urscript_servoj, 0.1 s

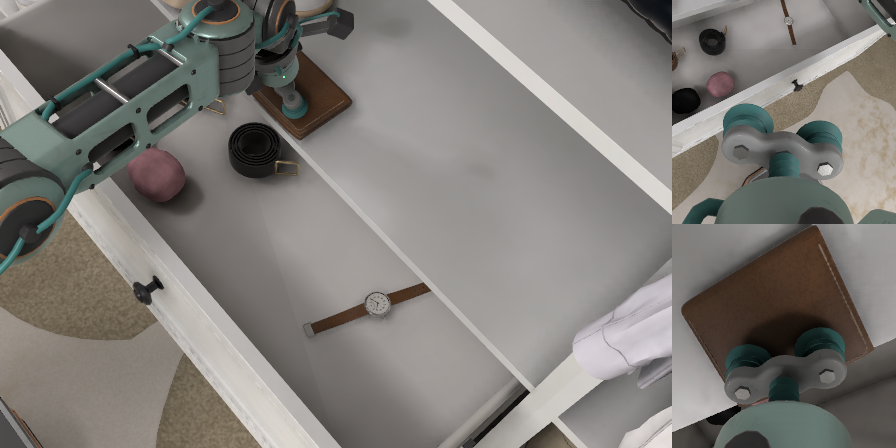R joints 116 -10 -6 36 -17 -63 -141, 780 -131 300, 28 0 -96, -23 -97 -6, 40. L joints 146 40 92 114 64 -29 146, 433 83 556, 45 -53 -72, -69 -72 10, 40. Torso joints 615. Camera 346 -596 1134, 38 30 -88, 75 -66 10
servoj([2.0196, -0.1810, -0.1131, 0.6239, -0.3050, -1.0958, -2.4638]) # right
rq_move(0) # right
servoj([2.5464, 0.7021, 1.6067, 1.9828, 1.1164, -0.5144, 2.5475]) # left
rq_move(0) # left
set_torso([0.615])

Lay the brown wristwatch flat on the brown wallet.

servoj([2.0852, -0.1864, -0.1200, 0.7283, -0.3210, -1.0452, -2.4420]) # right
servoj([2.5472, 0.7024, 1.6075, 1.9840, 1.1166, -0.5146, 2.5487]) # left
